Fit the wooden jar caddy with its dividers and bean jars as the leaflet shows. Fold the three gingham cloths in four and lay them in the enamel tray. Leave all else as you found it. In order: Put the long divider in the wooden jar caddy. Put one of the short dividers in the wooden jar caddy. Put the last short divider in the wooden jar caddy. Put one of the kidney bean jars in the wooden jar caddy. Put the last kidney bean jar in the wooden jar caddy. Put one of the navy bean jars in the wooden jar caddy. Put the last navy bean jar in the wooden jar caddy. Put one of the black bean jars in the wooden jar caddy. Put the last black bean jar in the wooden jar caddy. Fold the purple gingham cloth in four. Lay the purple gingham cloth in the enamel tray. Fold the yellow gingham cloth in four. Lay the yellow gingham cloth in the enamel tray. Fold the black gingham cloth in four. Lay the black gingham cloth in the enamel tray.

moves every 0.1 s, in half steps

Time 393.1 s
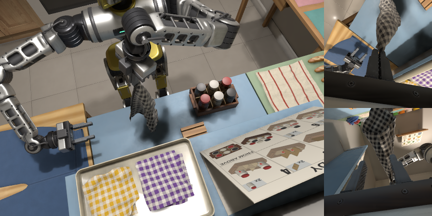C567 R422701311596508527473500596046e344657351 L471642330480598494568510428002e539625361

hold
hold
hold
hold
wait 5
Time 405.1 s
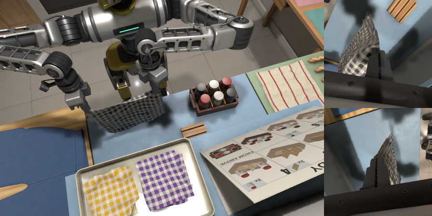C567 R424676321507596475473526593002e350623352 L486676339507597475565477428002e553632366

hold
hold
hold
R498506502 L500504502
R497512505 L499510504
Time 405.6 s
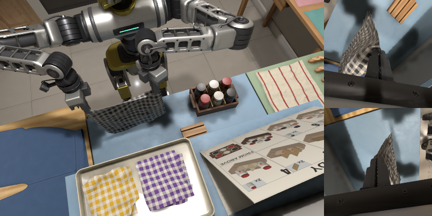C567 R424677322507596475473526593002e350624352 L486677339507597475565477428002e553632366

R494518509 L498518508
R494522509 L497524512
R494528507 L498530510500502500500
R495532505 L499532506
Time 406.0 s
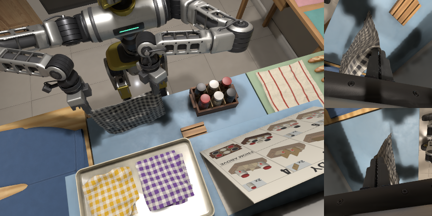C567 R423682323507596475473526593002e349626353 L486682341507597475564477427002e553635365

R498534498 L502534500
R502532492 L504534493
R503530488e507514485 L505532487
R506530483e508514483 L506528483498500498500
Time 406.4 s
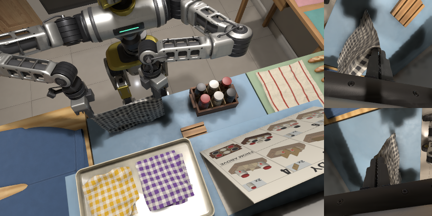C567 R423690321507597475473526593002e349629350 L487690339507597475564476427002e554639365

R507528479498500500500 L507526479
R505526477496500499500 L505526477498500500500
R505524477496500499500 L507524477
R507524477 L507524477496500499500
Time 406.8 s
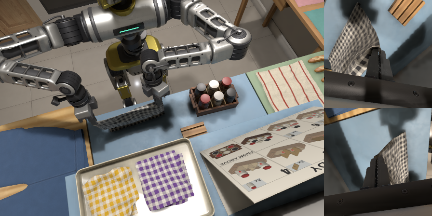C567 R425696316508596473473528592002e351631347 L488695334508596474564475428002e554642364

R507524477498500500500 L508524475
R508524475 L508524475498500500500
R506522475496500499500e507516485 L507524477498500500500
R508522475e505518485 L508524475496500499500
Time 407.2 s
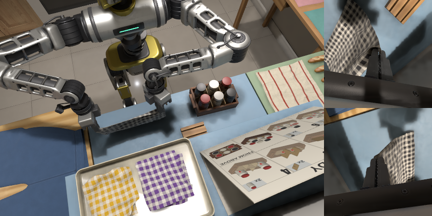C567 R426701311508596472473529592002e353633344 L490701329508596472564473428002e555645364

R508522475498500500500 L508522475
R508522473496500499500 L508522475498500500500
R506522475 L508522473
R506522475 L508522475498500500500
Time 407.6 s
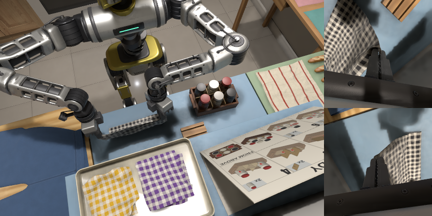C567 R428706305508595470473531591002e356635340 L491706323508595471564472429002e555648364

R508522475498500500500 L508522475496500499500
R508524475 L508524475
R508522475496500499500 L508522475498500498500
R506522473 L508522473
